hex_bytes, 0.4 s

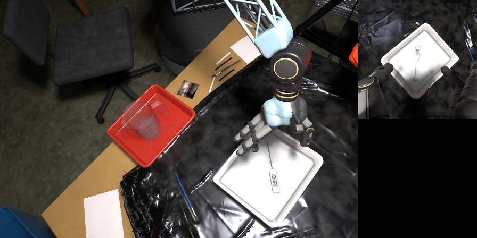R 168 799 277, -2 90 -44, -100 -5 -7, 124, tips 0 -74 177, 30 125 157, 0 73 178, -30 123 158. Camera 985, -16 89 43, 98 18 0

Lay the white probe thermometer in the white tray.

7DA7FB75D8008008002E6800800800800800800800800800800800800
